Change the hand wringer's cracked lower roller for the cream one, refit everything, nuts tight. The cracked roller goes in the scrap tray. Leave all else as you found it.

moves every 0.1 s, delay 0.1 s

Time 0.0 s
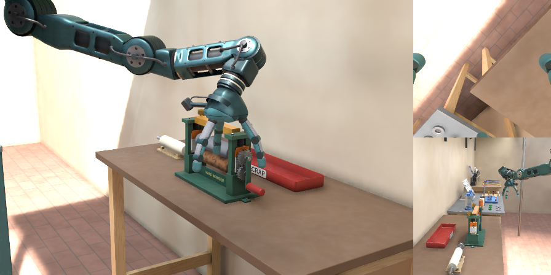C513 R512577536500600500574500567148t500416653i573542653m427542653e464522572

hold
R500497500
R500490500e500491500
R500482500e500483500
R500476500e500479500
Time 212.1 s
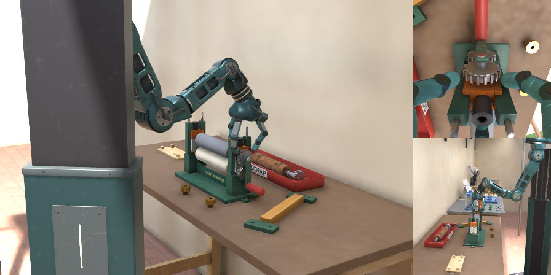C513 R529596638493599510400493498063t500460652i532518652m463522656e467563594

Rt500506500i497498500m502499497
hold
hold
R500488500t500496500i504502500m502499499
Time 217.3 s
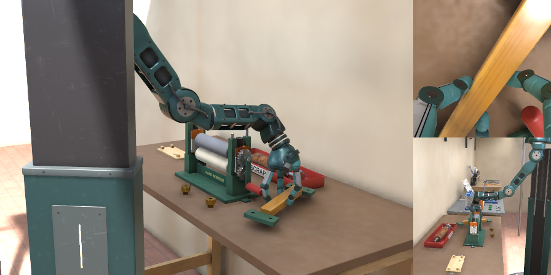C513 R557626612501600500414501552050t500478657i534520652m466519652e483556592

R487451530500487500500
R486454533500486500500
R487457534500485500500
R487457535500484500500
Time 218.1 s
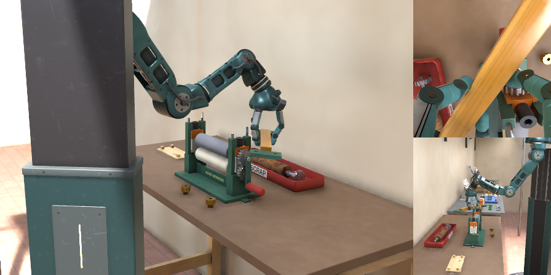C513 R545588639501600499400501506050t500478657i534520652m466519652e479555602

R476463533500476500500
R468472533501478501500
R461480532501481501500
R456488531500485500500
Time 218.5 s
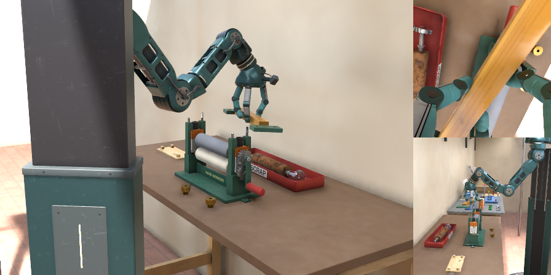C513 R534574654501600500404500472050t500478657i534520652m466519652e478552609

R454493530500487500500
R455499527501488500500
R460503524501490500500
R474507516500493500500
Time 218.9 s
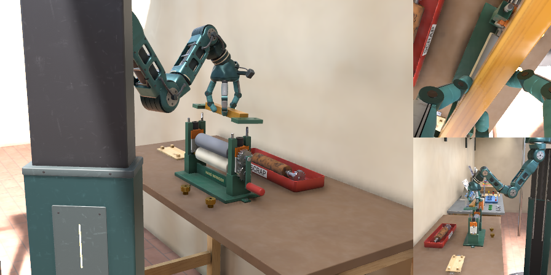C513 R514573667501600500412501453050t500478657i534520652m466519652e469554613

R487509508500495500500
R496506502
hold
hold
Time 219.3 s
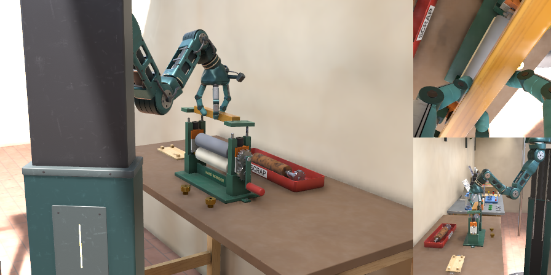C513 R509576670501600500415501448050t500478657i534520652m466519652e465555614

R500498499
hold
hold
R500499498503500497500
R500500497505500493500
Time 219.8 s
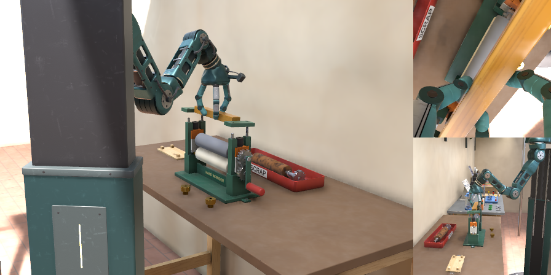C513 R509576670502600501415502448050t500478657i534520652m466519652e465555613

R499502497
R499504498501500498500
R499505500
R500505500
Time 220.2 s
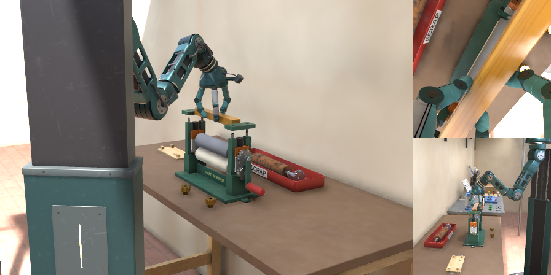C513 R509578669508600505415509448050t500478657i534520652m466519652e462558610

hold
hold
R499497499
hold
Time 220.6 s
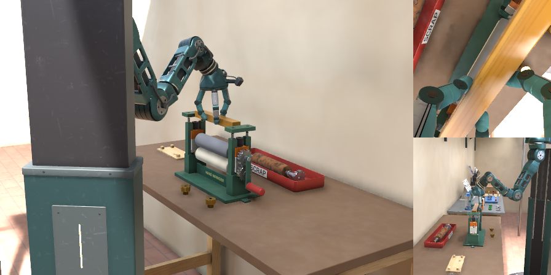C513 R509580669507600505415509448050t500478657i534520652m466519652e462559609

hold
hold
R500502500
R500506500
R499507499
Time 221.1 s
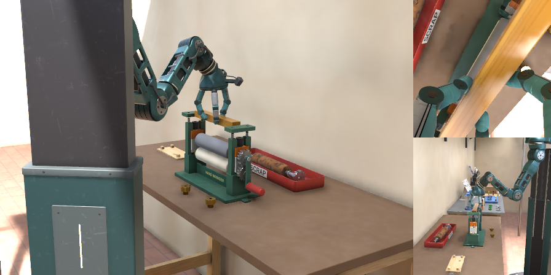C513 R509580670508600505415509448050t500478657i534520652m466519652e461559609

R499506499
R500506499
R500506499
hold
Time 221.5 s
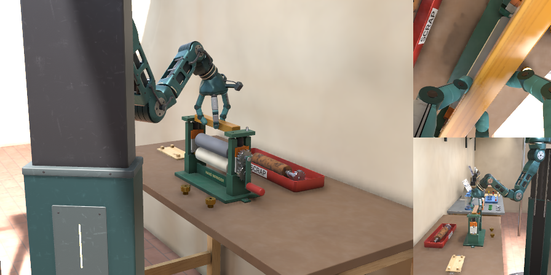C513 R509584669508600505415509448050t500478657i534520652m466519652e461560607

R499499500
hold
hold
Rt500518492i510506500m490506500
Rt500485498i527516499m473516499
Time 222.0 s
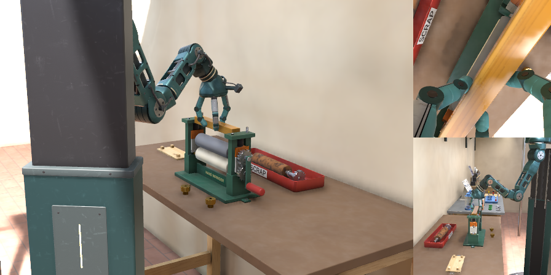C513 R509585669508600505415509448050t500478657i534520652m466519652e460560607

Rt500485494i530517499m470517499
Rt500485494i530517496m470517496
R499502499t500482496i508504498m491505498
Rt500493500i494497500m505497500
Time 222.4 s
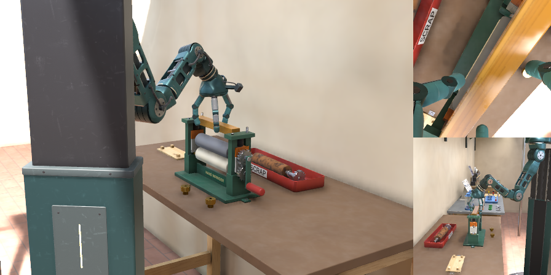C513 R509585669508600505415509448102t500465652i562536652m438536651e460560607

Rt500499502i488493502m512493502
Rt500506502i490494502m510494502
hold
Rt500503500
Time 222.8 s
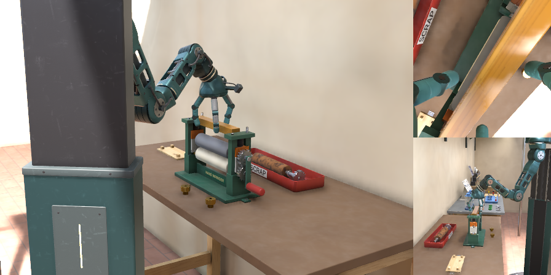C513 R509585669508600505415509448096t500460653i556532652m444532652e460560607

hold
hold
R500488500t500504500i498499500m503498500
R500477499500501500500t500506500i493496500m508496500
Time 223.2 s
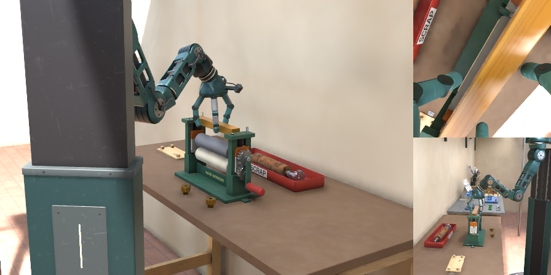C513 R509585669508600505415509448091t500463653i553531653m446531652e460560607

R497477493500506500500t500506500i490494500m511494500
R493484484500512501500i490494500m511494500
R487492470500519502500i490494500m511494500
R483501458500524502500i490494500m510494500
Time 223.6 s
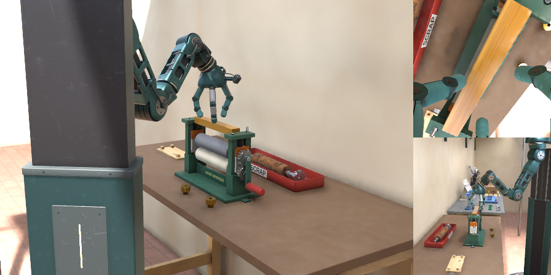C513 R508577666508600505410509456073t500469653i545526653m455526652e461559609

R482511453499526502500i490494500m510494500
R484518453499526502500i490494500m510494500
R488527456499526503500i490494500m510494500
R493534460499527503500t500505499i495497499m504498499
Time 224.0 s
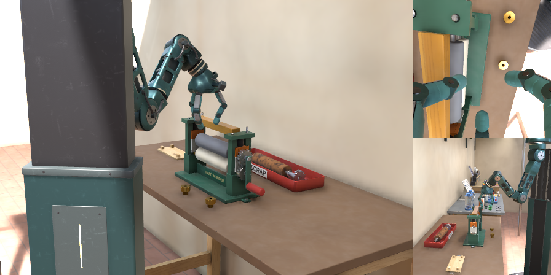C513 R500580647506600503401506492055t500469653i534520653m467519652e455565599

R499541466499525502500t500501500i499499500m501499500
R504545472500522502500t500501500i498499500m501499500
R508547476500518502500t500498500
R510548478499513501500m502499500
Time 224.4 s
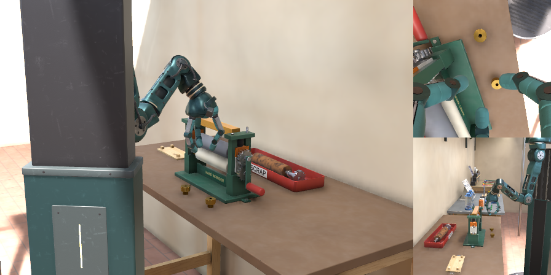C513 R499597632503600501404502529047t500471653i529517652m471517652e449569586

R511547479499510501500
R510545480500508501500
R507537486500506501500
R503527491500504500500
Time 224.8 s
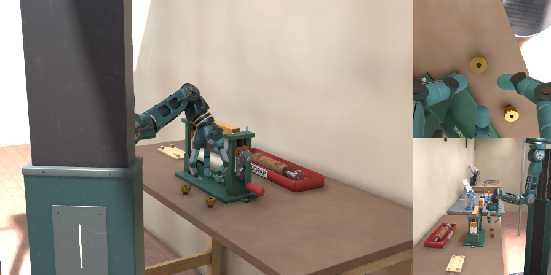C513 R504618623500600500411500545045t500470652i527515652m473516652e446570580

R502514497
hold
hold
R500499500
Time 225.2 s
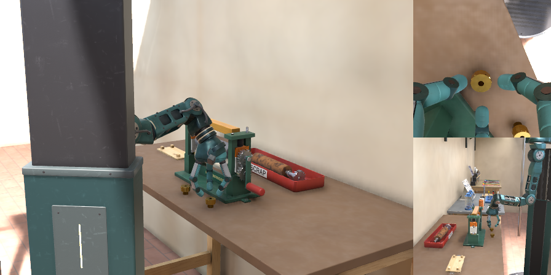C513 R505625620500600500412500548045t500470652i527515652m473516652e446570579

R500501499
R500507499
R501514500
R501516500
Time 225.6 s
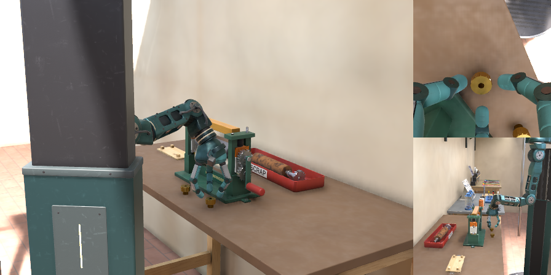C513 R505627620500600500412500548045t500470652i527515652m473516652e446570579

R500513500
R500507500
hold
R500500500
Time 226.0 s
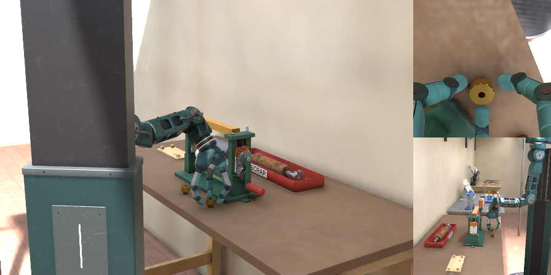C513 R505632620500600500412500548045t500470652i527515652m473516652e446570579

hold
Rt500503500i498499500m502499500
Rt500505500i496498500m504498500
Ri496498500
Rt500505500i496498500m504498500
Rt500505500i496498500m504498500
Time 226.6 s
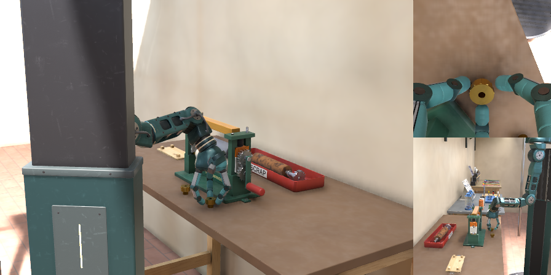C513 R505632620500600500412500548037t500474652i524514652m476514652e446570579

Rt500505500i496498500m504498500
Rt500505500i496498500m504498500
Rt500499500i496497500m504498500
Rt500498500i496497500m504498500
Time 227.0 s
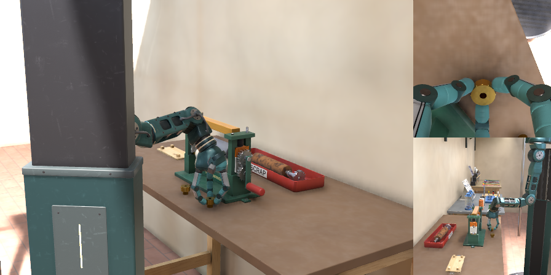C513 R505632620500600500412500548027t500480653i520511653m480511652e446570579

Rt500502499i499499499m501500499
Rt500509497i492495496m508495496
Rt500515494i484491491m515491492
Rt500517492i479488488m520489489
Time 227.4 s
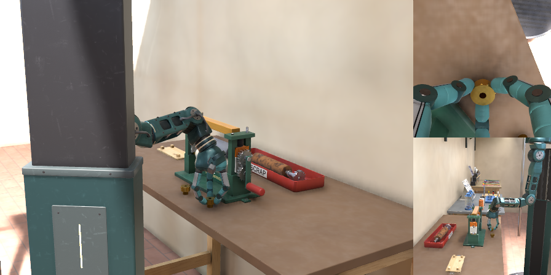C513 R505632620500600500412500548024t500480652i518511652m482510652e446570579

hold
Rt500515493
Rm518490490
hold
R500499500
R500495500
R501488500
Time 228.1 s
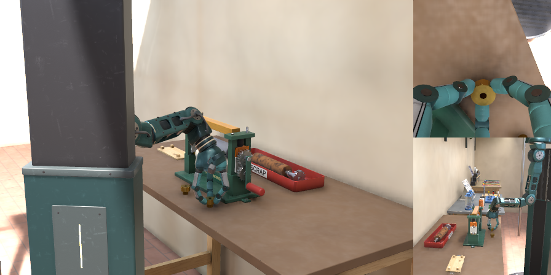C513 R505632620500600500412500548022t500481652i518510652m483510651e446570579

R503474503500497500500
R506461505500495500500i480489488m519491490
R509453507500492500500i479489488m519491490
R510451507500490500500i479489488m519491490
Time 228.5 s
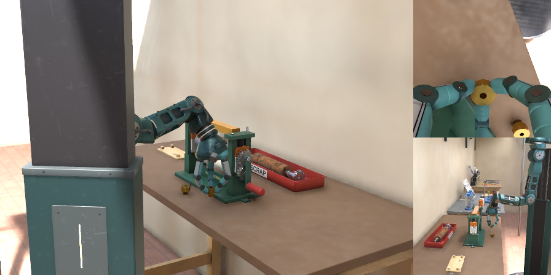C513 R506621621501600500410500544022t500481652i518510652m483510651e447570580

R509450506499489500500i480489489m519491490
R508449506499488500500i480490489m519491490
R508449506500487500500i479490489m519491490
R509450507500486500500i479490489m519492490
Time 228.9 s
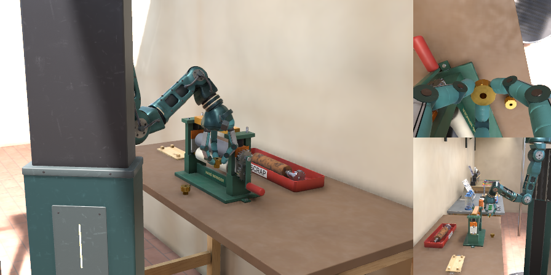C513 R510599624501600500404501529022t500481652i518510652m483510651e452569585

R514453511500484500500i479490489m519492490
R519457517500481501500i479490489m519492490
R526465524499479501500t500515493i479490489m519492490
R532475529499477501500i479490489m519492490
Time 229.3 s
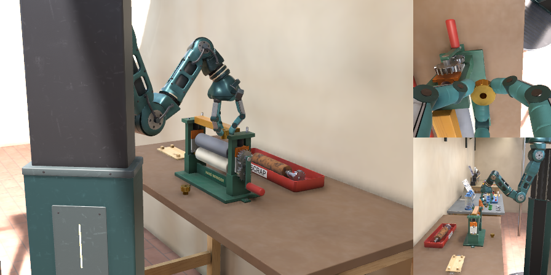C513 R516579629501600500400501505022t500481652i518510652m483510651e463564594

R534487532500477500500i479490489m519492490
R532497530501479500500i479490489m519492490
R521505520501484500500i479490489m519492490
R510510510501490500500i479490489m519493490
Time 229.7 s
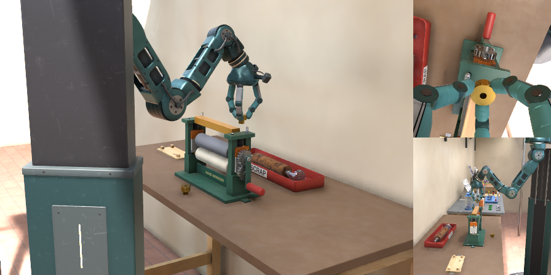C513 R530572642500600499404499472022t500481652i518510652m483510651e475556603

R503508504i479490489m519493490
Ri479490489m519493490
R499501500500500499500i479491489m520493490
Ri479491489m520493490
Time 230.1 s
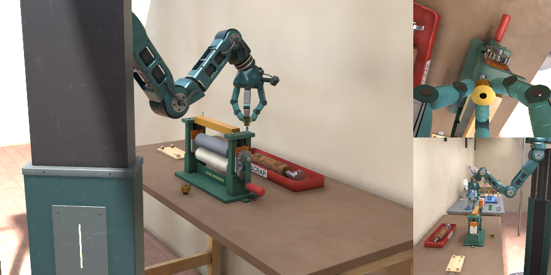C513 R533575645499600500407499463022t500481652i518510652m483510651e476555603

R500501500i479491489m520493490
R501504500i479491489m520493490
R501507499i479491489m520494490
R500509499i479491489m520494490
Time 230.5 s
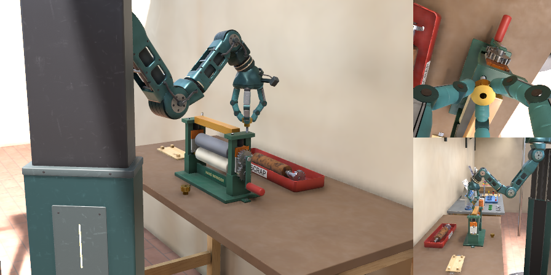C513 R533576645500600499407500463022t500481652i518510652m483510651e476556603

R500508500500502500500i479491489m520494490
R500505500500516500500i479491489m520494490
R500502500500530500500i479491489m520494490
R500501500500537500500i479491488m520494490
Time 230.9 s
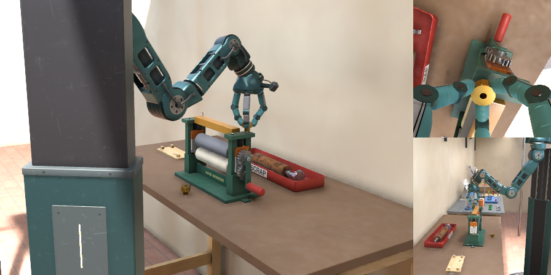C513 R534579645500600499404500472022t500482652i518510652m483510651e475556603

R500501500500538500500i479491489m520494490
R500501500500538500500i478491488m520494490
R500501500500535500500i478491489m520494490
R500501501499521500500i479491489m520494490
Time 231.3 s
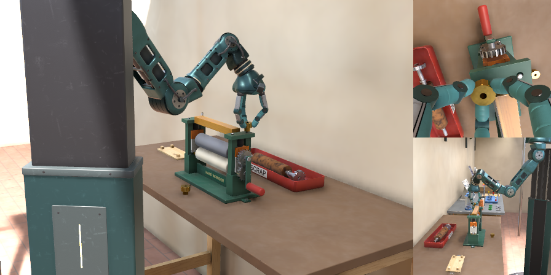C513 R534579644500600500404500528022t500482652i518510652m483510651e476553608

R500501501499507500500i478491489m520495490
R500501501500501500500i479492489m520495490
Ri478491488m520495490
Rt500511495i483493492m515495493
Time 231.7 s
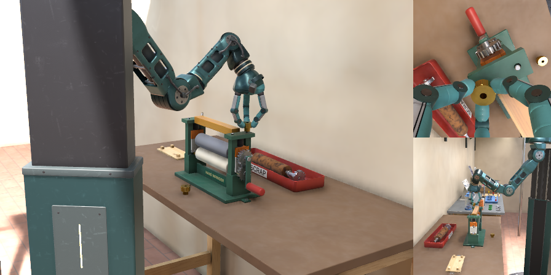C513 R534579644500600499411501546022t500482652i518510652m483510651e477551610

Rt500504499i494498498m505499498
Rt500499500i501500500m499500500
Rt500499500
Rt500498500i501501500m499501500
Rt500498500i502501500m498501500
Rt500494500i505503500m495503500
Rt500488500i511506500m490506501
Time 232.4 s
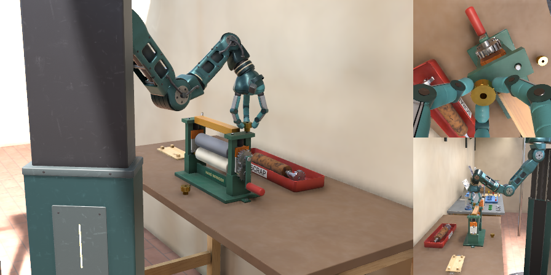C513 R534579645500600499411500546028t500478652i521512653m481511652e477551610

Rt500484500i513508500m485508501
Rt500481500i515509500m483510501
Rt500486500i512507500
Rt500491500
